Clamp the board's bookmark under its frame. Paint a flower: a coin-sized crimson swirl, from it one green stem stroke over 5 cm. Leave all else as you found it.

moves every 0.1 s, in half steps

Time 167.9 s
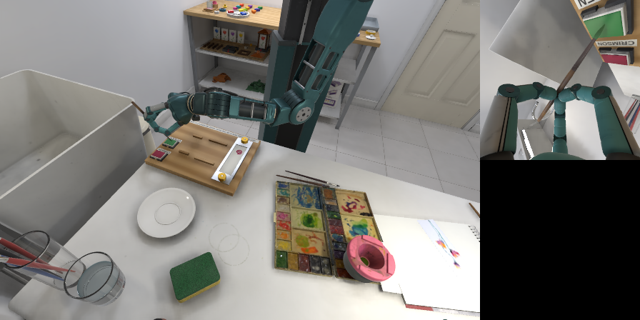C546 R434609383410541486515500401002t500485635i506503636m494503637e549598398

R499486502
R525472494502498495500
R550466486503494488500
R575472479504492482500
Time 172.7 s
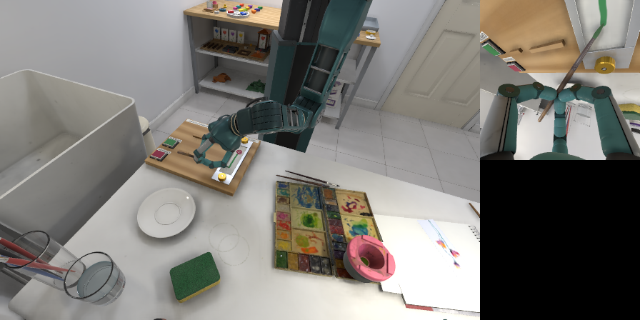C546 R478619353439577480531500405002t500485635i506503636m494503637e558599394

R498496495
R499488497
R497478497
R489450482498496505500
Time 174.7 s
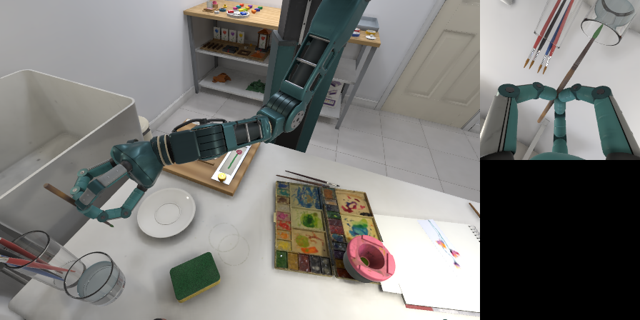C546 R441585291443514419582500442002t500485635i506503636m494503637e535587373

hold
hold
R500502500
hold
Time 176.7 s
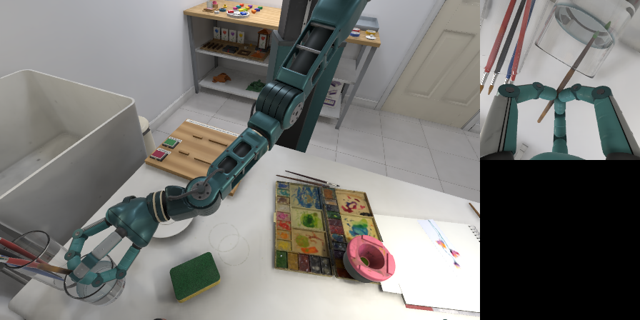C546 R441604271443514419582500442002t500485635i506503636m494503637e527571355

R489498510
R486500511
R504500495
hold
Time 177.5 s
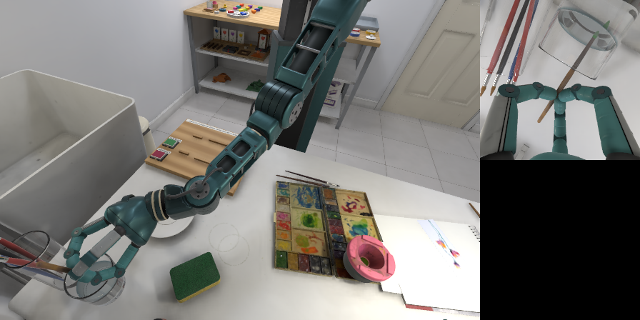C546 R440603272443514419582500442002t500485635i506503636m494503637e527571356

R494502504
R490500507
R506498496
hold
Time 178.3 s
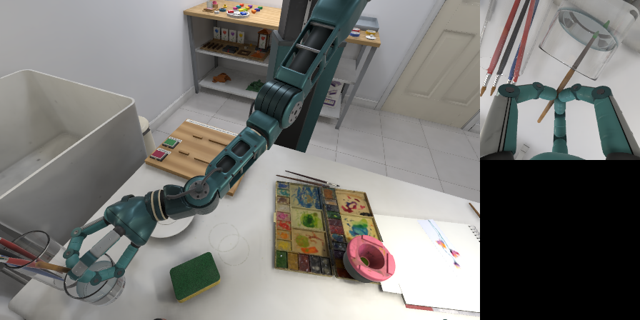C546 R440603272443514419582500442002t500485635i506503636m494503637e526571355

R496500505
hold
R504498495
hold
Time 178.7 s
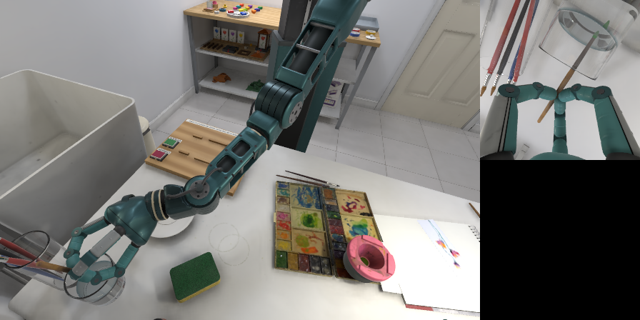C546 R440603272443514419582500442002t500485635i506503636m494503637e526571356

R496500505
R487500509
R497500503
R506500496
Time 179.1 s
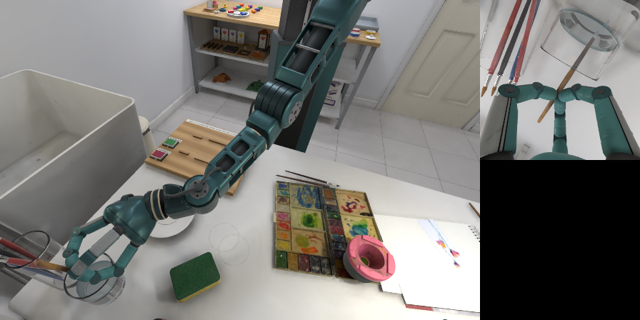C546 R439603272443514419582500442002t500485635i506503636m494503637e526571356

hold
R503500497
hold
hold
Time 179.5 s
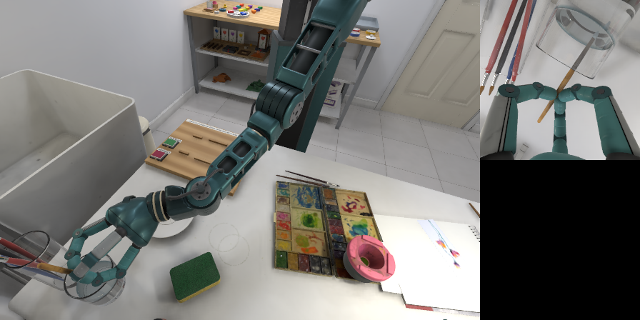C546 R440604272443514419582500442002t500485635i506503636m494503637e526571355

R500496500
R500484500e499488502
R500470500e500468500
R500452500e501460503
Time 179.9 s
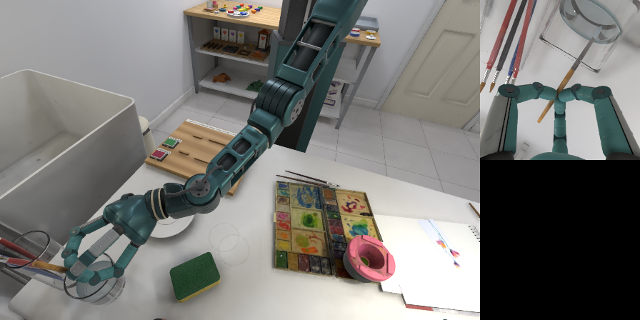C546 R440600271443514419582500442002t500485635i506503636m494503637e526569356

R501446503e504466506
R502448501e504464506
R500456500e501458503
R500460500e500458500
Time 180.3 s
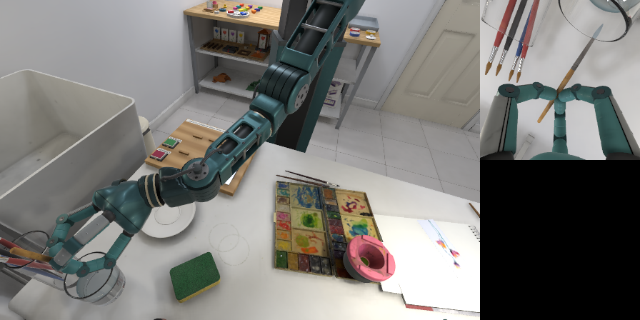C546 R440590272443514419582500442002t500485635i506503636m494503637e527561356

R500460500e500460500
R502458501e502460501
R502458501e500458500
R500460500e498454499
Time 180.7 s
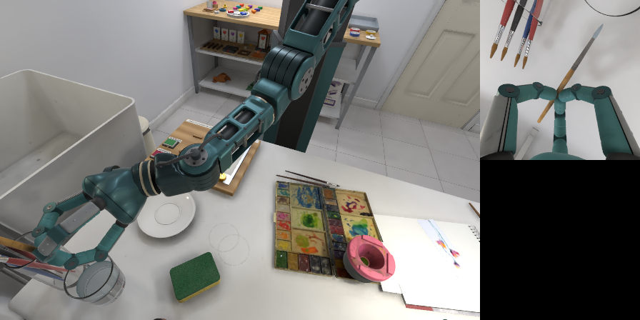C546 R440581272443514419582500442002t500485635i506503636m494503637e527552356

R500470500e494450495
R500486500e495466496
R500496500e496486498
hold
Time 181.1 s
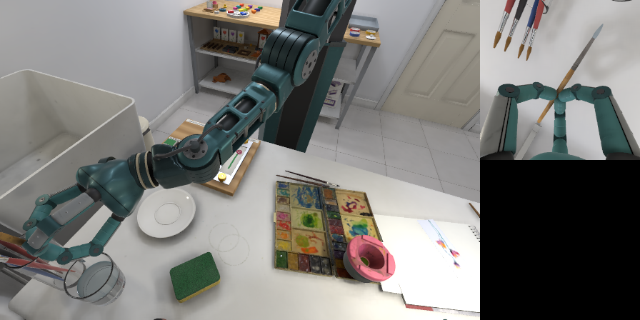C546 R440577272443514419582500442002t500485635i506503636m494503637e527545356

hold
R508506521490506484500
R519514541479514469500
R529524557473518457500
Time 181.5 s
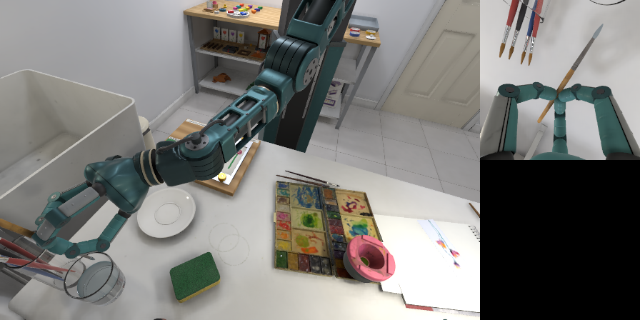C546 R441579276441515421578487439002t500485635i506503636m494503637e530551360

R533530563468522448500
R539542570466526443500
R542550572465530440500
R545552571468530439500
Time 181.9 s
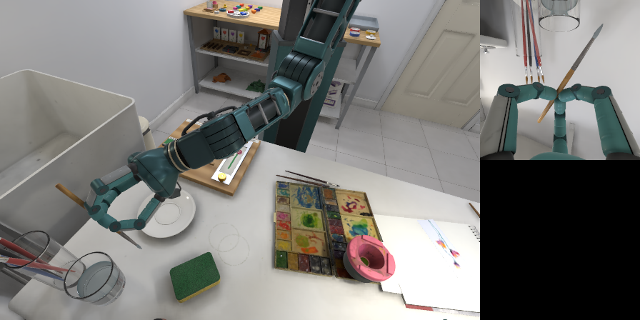C546 R449587290434521428553446435002t500485635i506503636m494503636e539562371

R547554570471532438500
R551554567473534437500
R554554564475536438500
R556554560479536440500
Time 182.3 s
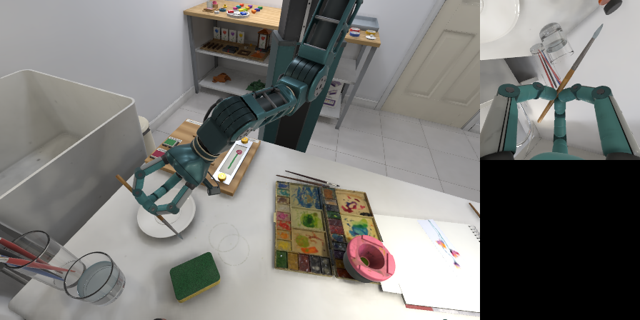C546 R460599304431538439508420441002t500485635i506503636m494503636e545567379

R557554559482538439500
R559554555486540439500
R562552552489540438500
R565550549491542437500
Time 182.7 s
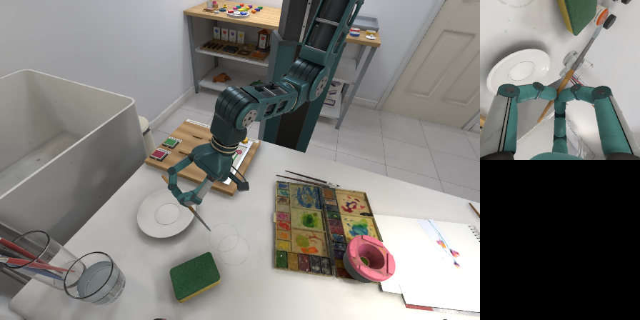C546 R473611316437561451458421455002t500485635i506503636m494503636e547569384

R566548548495544438500
R568544544499546440500
R569542542503546440500
R572538539505546441500
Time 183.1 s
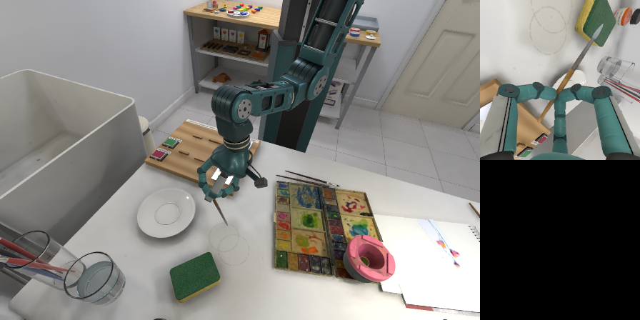C546 R489621326456583467418448478002t500485635i506503636m494503636e547569386

R573534537509548442500
R576532536512550444500
R578532537516550446500
R576532536518546451500
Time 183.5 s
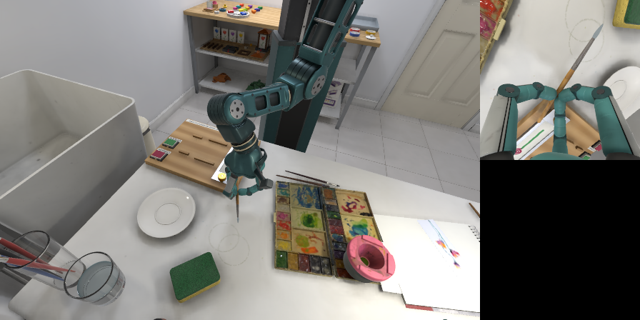C546 R503627333481596482402481504002t500485635i506503636m494503636e547570387

R568532533519542458500
R556532526516534465500
R540532518512524474500
R524532511508516486500
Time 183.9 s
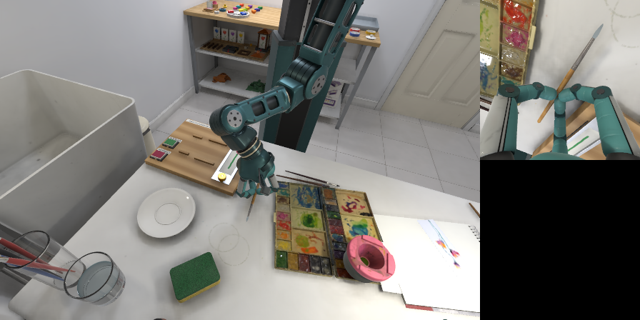C546 R518635340508600497406508532002t500485635i506503636m494503636e548570389

R509528504
R502520501501502498500
hold
hold
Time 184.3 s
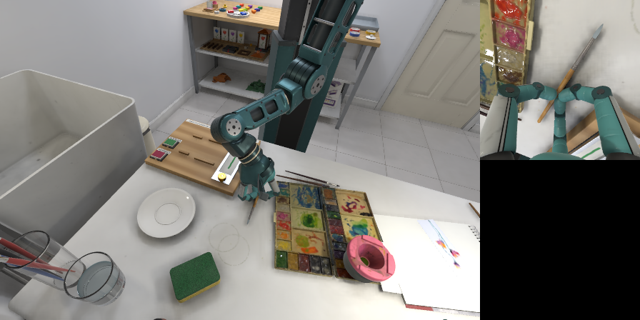C546 R520639340510599498407510536002t500485635i506503636m494503636e547570389

hold
hold
hold
hold
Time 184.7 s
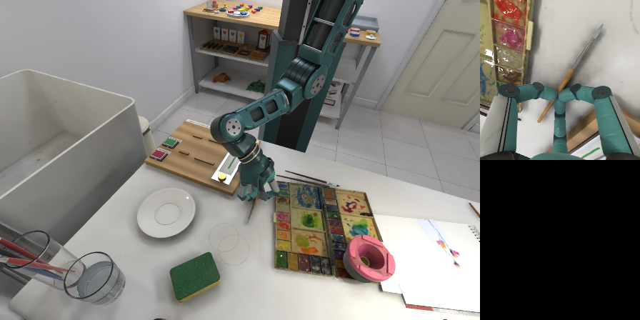C546 R519639340510599498407510536002t500485635i506503636m494503636e547570389

hold
Rt500513492i486492486m514492486
Rt500509496i493496492m507496492
Rt500504500i502501498m498501498
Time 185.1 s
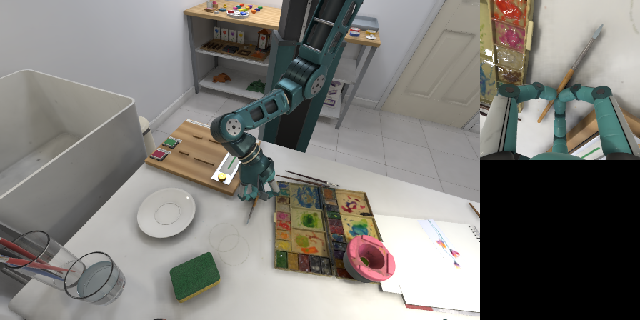C546 R519639340510599498407510536002t500485635i506503636m494503636e547570389

Rt500501501i506503500m494503500
Ri506503501
Rt500501500i505503500m496502500
Rt500501500i503501500m497502500
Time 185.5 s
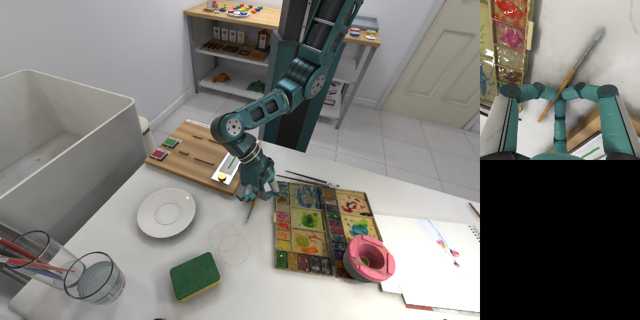C546 R519639340510599498407510536010t500486636i511506636m489506636e547570389

Ri501500500m499500500
hold
Ri499499500
hold
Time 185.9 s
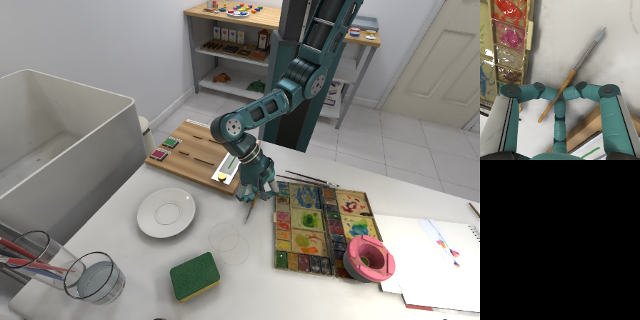C546 R519639340510599498407510536011t500487636i512507636m488507636e547570389

R500500500t500494501i504503501m496502500
Rt500491500i508504500m494504500
Ri509505500
Ri507504500
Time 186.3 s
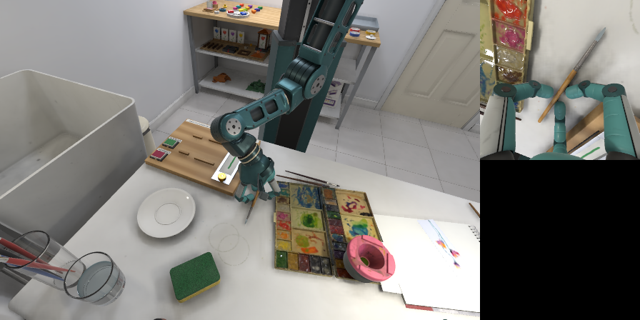C546 R519639340510599498407510536024t500479637i518510636m483510636e547570389

Rt500499500i505503501
Rt500501500
R500498500i501501501
R500496500
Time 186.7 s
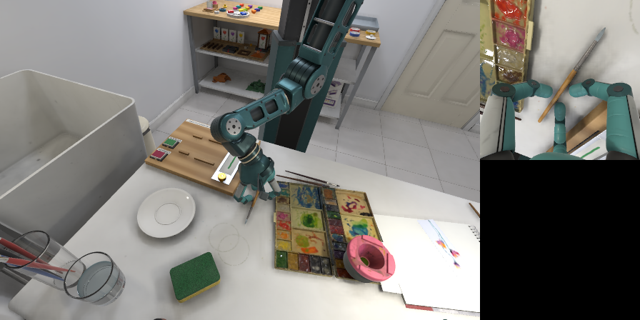C546 R519639340510599498407510536028t500478636i522512636m482511637e547570389

R500482500497500503500i499499501
R502458501490500508500i497498500
R501436503481500513500
R503428503472500518500
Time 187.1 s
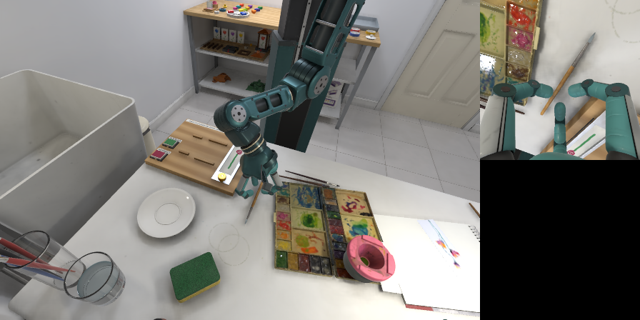C546 R519631340505599491407508535027t500479636i520511637m482511637e552572393

R505424504467500525500
R505424504463500529500
R503424503460498530500
R503424503458498529500
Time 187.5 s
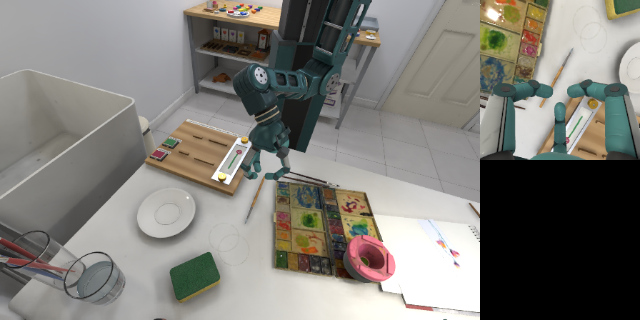C546 R519615340486593466406498534026t500479636i519511637m482511637e564574403

R503436503465500524500
R502466501481500513500
hold
hold
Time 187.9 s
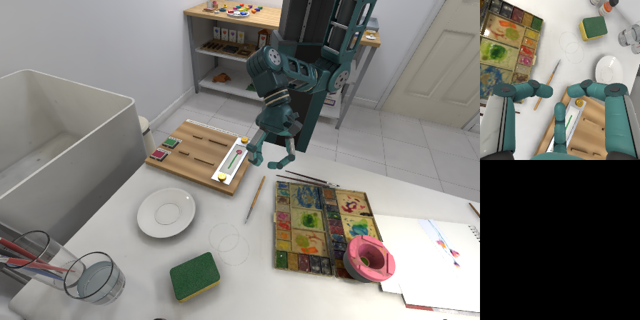C546 R520606340476584452406493534026t500479636i519511637m482511637e571574407

R498502499
hold
hold
hold
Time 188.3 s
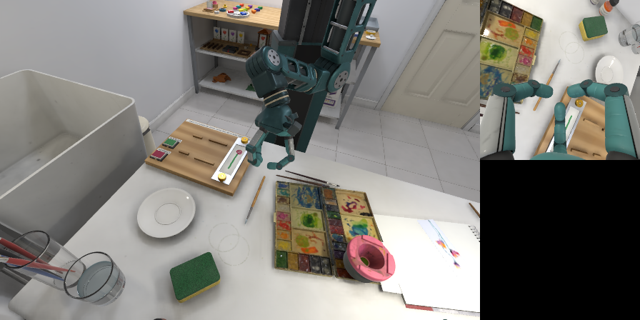C546 R519607340476584452406493534026t500479636i519511637m482511637e571574407

hold
hold
hold
hold
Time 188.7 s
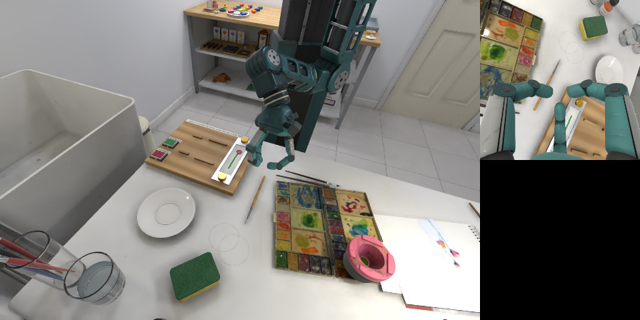C546 R519607340476584452406493534026t500479636i519511637m482511637e571574407

hold
hold
hold
hold
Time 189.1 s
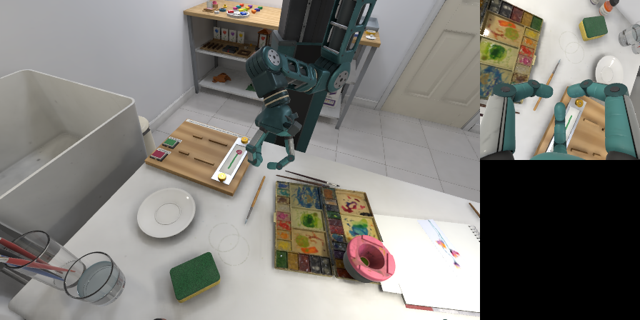C546 R519607340476584452406493534026t500479636i519511637m482511637e571574407

hold
hold
hold
hold
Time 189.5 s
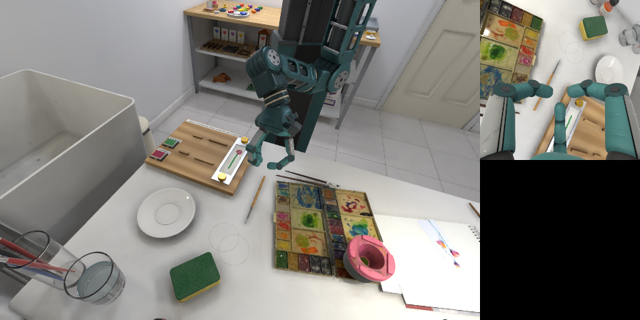C546 R519607340476584452406493534026t500479636i519511637m482511637e571574407

done
